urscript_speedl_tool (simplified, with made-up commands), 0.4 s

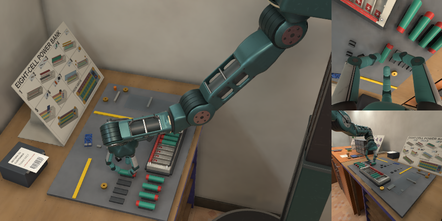R -139 1203 1003, 0 100 0, -27 0 -96, 34, tips 0 -25 153, 22 13 152, -22 13 152. Base. Camera 1267, 0 68 73, 100 0 0

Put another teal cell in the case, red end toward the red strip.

speedl(in_tool([0.003, 0.002, 0.077, 0.00, 0.00, -0.04]), a=5)
rq_move(196)
set_thumb([0.000, 0.000, 0.000])
set_index([0.000, 0.000, 0.000])
set_middle([0.000, 0.000, 0.000])
set_base([0.000, 0.000, 0.000])
